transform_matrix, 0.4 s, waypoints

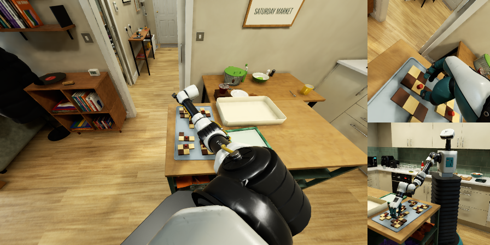R 554 -574 68, 0 0 -100, 81 -59 0, 26, tips 15 26 125, 24 67 125, 7 68 125, -10 41 66, -21 39 60. Base. Head -44 47. Camera 50 -61 668, 49 -47 -73, -70 -72 0
matrix: 0.591 0.807 0.000 0.554 0.807 -0.591 -0.002 -0.574 -0.002 0.001 -1.000 0.068; gripper: 0.026; thumb: 0.015 0.026 0.125; index: 0.024 0.067 0.125; middle: 0.007 0.068 0.125; ring: -0.010 0.041 0.066; little: -0.021 0.039 0.060
base: 0.000 0.000 0.000
head: -0.770 0.818

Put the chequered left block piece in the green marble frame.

matrix: 0.584 0.812 0.005 0.556 0.812 -0.584 0.006 -0.576 0.007 0.000 -1.000 0.036; gripper: 0.019; thumb: 0.015 0.031 0.124; index: 0.024 0.065 0.125; middle: 0.006 0.063 0.125; ring: -0.010 0.040 0.066; little: -0.021 0.039 0.059
